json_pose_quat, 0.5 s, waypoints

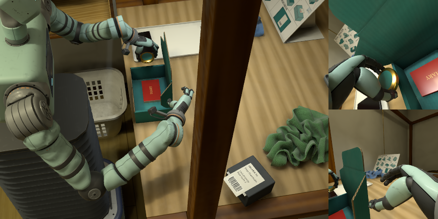R 491 -56 973, -10 84 -53, 87 33 36, 48, tips 13 9 105, 18 70 105, 4 70 105. L 418 202 919, 1 1 -100, -98 -21 -1, 51, tips 13 -10 104, 18 -74 106, 3 -73 105. Base. Camera 309 -953 2082, 9 60 -79, 99 -17 -1
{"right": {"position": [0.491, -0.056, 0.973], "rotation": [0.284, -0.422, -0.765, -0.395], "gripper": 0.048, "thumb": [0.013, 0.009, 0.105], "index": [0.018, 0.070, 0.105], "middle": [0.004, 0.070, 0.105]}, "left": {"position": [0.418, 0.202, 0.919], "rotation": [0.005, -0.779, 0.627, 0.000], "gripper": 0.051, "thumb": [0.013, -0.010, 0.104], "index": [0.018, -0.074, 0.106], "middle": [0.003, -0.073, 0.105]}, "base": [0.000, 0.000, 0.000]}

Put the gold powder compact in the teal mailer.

{"right": {"position": [0.491, -0.057, 0.973]}, "left": {"position": [0.415, 0.078, 0.917], "rotation": [0.002, -0.720, 0.694, 0.000], "gripper": 0.036, "thumb": [0.015, -0.035, 0.100], "index": [0.017, -0.057, 0.105], "middle": [0.004, -0.063, 0.104]}}
